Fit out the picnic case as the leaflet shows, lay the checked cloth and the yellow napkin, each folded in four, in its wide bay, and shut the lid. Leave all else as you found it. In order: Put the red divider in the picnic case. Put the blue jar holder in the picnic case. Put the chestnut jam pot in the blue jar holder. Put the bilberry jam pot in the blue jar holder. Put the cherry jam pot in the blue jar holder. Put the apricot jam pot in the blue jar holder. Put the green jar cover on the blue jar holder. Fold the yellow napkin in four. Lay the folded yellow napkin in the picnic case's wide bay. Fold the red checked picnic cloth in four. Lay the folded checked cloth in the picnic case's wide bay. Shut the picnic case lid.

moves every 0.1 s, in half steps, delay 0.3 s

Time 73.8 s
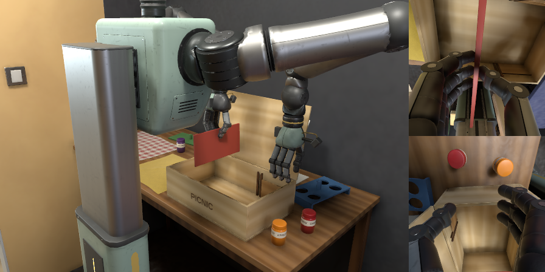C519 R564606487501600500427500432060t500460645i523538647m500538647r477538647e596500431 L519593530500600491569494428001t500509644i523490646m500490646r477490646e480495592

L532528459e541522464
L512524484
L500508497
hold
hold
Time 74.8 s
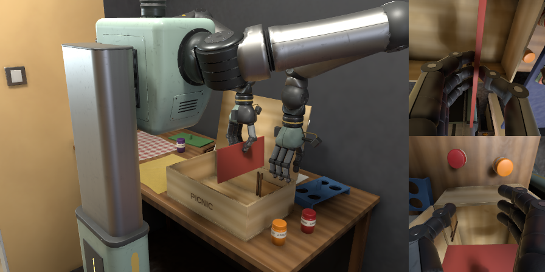C519 R564606487500600500427500432060t500460645i523538647m500538647r477538647e596500431 L532597514500600490568493427001t500509644i523490646m500490646r477490646e495499579

L497498503
hold
hold
L492502500506502508500
L487506502513502515500
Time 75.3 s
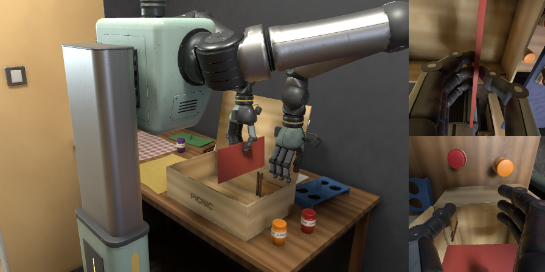C519 R564606487501600500427500432060t500460645i523538647m500538647r477538647e596500431 L532597515500600490568493427001t500509644i523490646m500490646r477490646e495499579

L489504500510502509500t500490496i500507498m500507498r500507498
hold
hold
L496498502500500500500
hold
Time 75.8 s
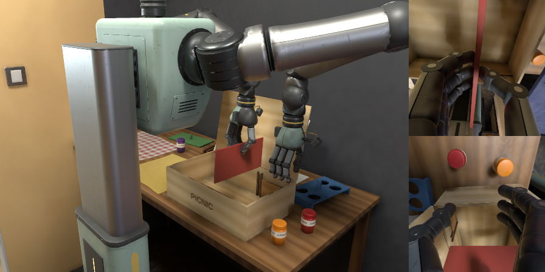C519 R564606487500600500427500432060t500460645i523538647m500538647r477538647e596500431 L530599515493600497567502426001t500509644i523490646m500490646r477490646e499498575

L497500500501500501500
L497502500503500503500
L496506499
L494510500
L496510502
